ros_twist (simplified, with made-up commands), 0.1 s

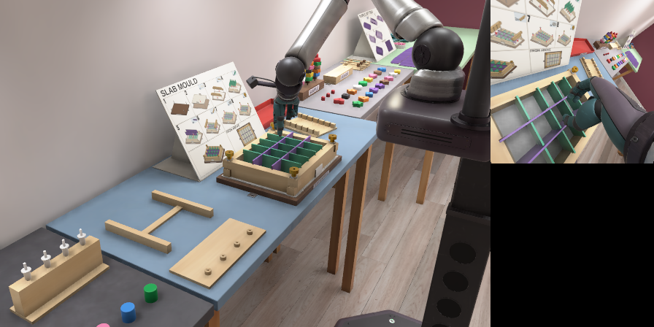R 473 6 997, 1 0 -100, 50 -87 0, 34, tips 15 23 125, 24 71 125, 7 71 125, -10 40 66, -21 39 60. Base. Camera -125 1206 1524, 46 -77 -44, -86 -52 1

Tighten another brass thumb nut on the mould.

twist: {linear: {x: -0.132, y: -0.181, z: -0.013}, angular: {x: -0.02, y: 0.01, z: 1.32}}
gripper: {position: 0.034}
thumb: {thumb_x: 0.000, thumb_y: 0.000, thumb_z: 0.000}
index: {index_x: 0.000, index_y: 0.000, index_z: 0.000}
middle: {middle_x: 0.000, middle_y: 0.000, middle_z: 0.000}
ring: {ring_x: 0.000, ring_y: 0.000, ring_z: 0.000}
little: {little_x: 0.000, little_y: 0.000, little_z: 0.000}
cmd_vel: {linear: {x: 0.000, y: 0.000}, angular: {z: 0.00}}
